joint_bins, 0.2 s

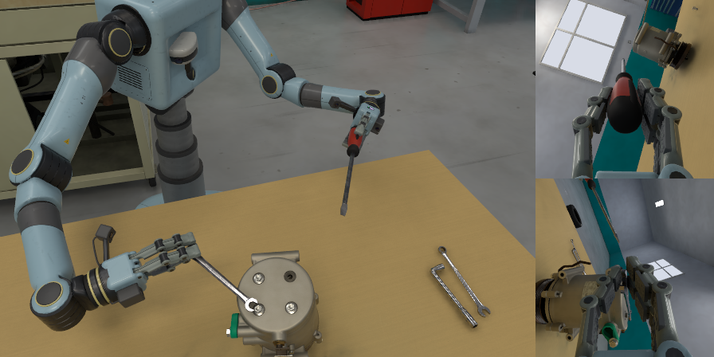R joints 22 63 52 158 -85 10, 510 -561 239, 61 78 15, 9 -26 96, 5. L joints 48 -11 57 88 -77 23, 637 -85 212, 11 -98 15, -22 -17 -96, 30. Torso joints 329. Camera 851 -938 824, -35 67 -65, 88 47 1

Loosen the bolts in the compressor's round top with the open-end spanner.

119 132 135 133 133 125 0 128 128 128 128 128 128 2 128
